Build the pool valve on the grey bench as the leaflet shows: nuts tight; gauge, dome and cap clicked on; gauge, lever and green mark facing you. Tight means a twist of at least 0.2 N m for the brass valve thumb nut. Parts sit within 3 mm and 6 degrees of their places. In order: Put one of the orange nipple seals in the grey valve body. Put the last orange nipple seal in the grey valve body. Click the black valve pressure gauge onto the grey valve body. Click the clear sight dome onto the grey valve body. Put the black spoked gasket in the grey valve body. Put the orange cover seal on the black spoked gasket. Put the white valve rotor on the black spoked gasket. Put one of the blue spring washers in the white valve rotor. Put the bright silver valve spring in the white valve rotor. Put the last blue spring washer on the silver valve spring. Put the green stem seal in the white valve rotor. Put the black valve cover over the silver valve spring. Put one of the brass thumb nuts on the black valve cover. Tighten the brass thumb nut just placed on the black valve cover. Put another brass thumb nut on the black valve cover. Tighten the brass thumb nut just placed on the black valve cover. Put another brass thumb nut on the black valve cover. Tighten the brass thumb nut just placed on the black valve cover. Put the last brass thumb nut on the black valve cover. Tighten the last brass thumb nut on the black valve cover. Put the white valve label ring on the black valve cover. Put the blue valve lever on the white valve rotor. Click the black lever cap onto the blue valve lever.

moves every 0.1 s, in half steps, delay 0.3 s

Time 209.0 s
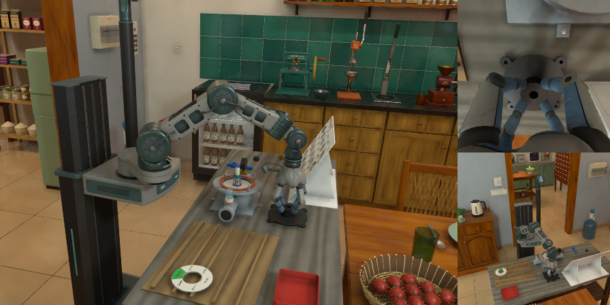C520 R561669567500600500586500551043t500469656i532500657m500531657r470500657e498569562

R498500500i453502467r547502467
Rt500517493i473501487m500473487r527501487
Rt500499500i501500500m500499500r501500500
Rt500498500i502500500m500502500r498500500
Rt500496500i504500500m500504500r496500500
Rt500495500i505500500m500507500r493500500
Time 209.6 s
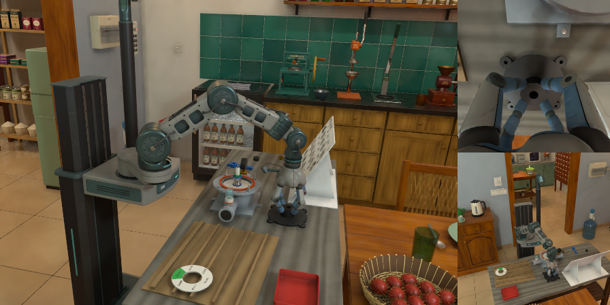C520 R561669568500600500586500552044t500468656i532500657m500531657r469500657e498569562

Rt500493501i506500500m500507500r492500500
Rt500496501i504500500m500505500r495500500
hold
R500504500
R500512500
